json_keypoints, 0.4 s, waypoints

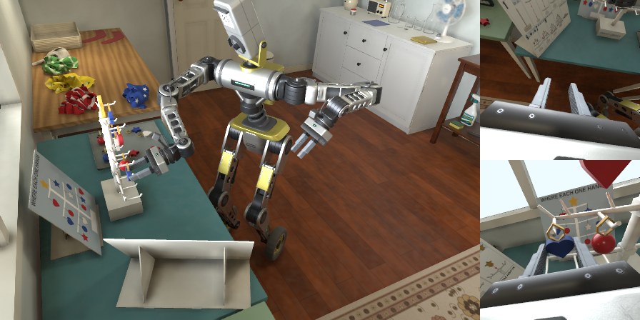R 687 -101 258, 81 -52 -26, -54 -84 0, 52. L 321 364 317, 59 -37 -72, -58 -81 -5, 36. Base. Camera 1339 730 1026, -70 -42 -58, -53 85 2
{"right": {"points": [589.1, -38.6, 289.4, 705.9, -70.6, 257.6, 667.4, -131.1, 257.8]}, "left": {"points": [250.2, 409.2, 402.9, 304.8, 341.5, 315.6, 337.1, 387.0, 318.4]}, "base": [0.0, 0.0, 0.000]}

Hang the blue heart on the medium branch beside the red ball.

{"right": {"points": [589.1, -38.7, 287.4, 704.4, -73.1, 255.6, 669.0, -128.7, 255.8]}}
